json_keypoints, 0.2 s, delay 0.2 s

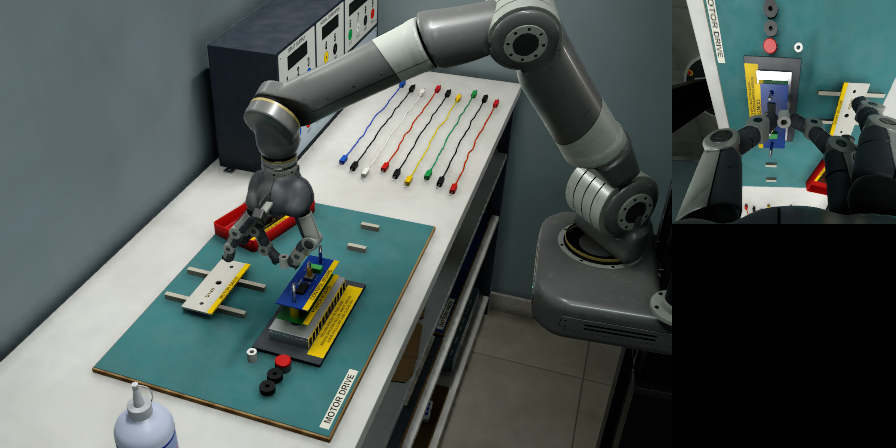R 602 166 188, 0 0 -100, 99 -10 0, 13, tips 0 -20 176, 30 97 176, 0 17 178, -30 97 176. Base. Camera 207 1214 992, 23 -80 -55, -96 -27 -1
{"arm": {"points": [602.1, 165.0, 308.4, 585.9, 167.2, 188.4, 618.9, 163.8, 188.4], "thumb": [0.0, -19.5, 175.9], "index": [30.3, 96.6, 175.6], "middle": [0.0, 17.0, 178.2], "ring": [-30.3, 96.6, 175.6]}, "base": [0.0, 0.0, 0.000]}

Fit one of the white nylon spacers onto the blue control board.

{"arm": {"points": [577.3, 86.5, 306.2, 566.8, 87.5, 186.2, 587.0, 85.4, 186.2], "thumb": [0.0, -16.5, 174.9], "index": [30.3, 101.7, 173.0], "middle": [0.0, 11.0, 176.4], "ring": [-30.3, 101.0, 173.2]}}
